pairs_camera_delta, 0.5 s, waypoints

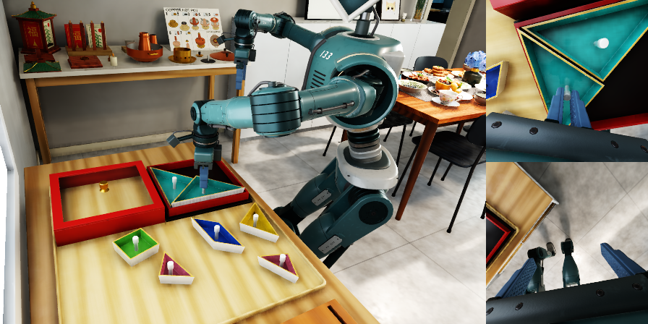R -8 -292 1304, -8 87 49, 11 -48 87, 110. L -109 56 1014, -8 87 49, -2 -49 87, 12. Base. Camera 617, 8 -87 -49

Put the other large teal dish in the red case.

R: position x=+0 y=+1 z=+1 | L: position x=+0 y=+10 z=+6 grip=+15 | base forward=+0 left=+0 turn_left=+0.0
